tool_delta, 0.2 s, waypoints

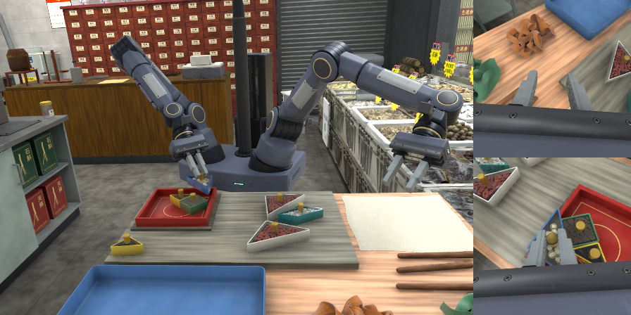R -132 417 1032, 40 68 -62, -84 0 -54, 15. L 334 338 722, -62 59 -51, -64 0 77, 40. Camera 538, -2 34 94, 100 5 0

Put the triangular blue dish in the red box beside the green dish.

R493501501502500498485 L500500500
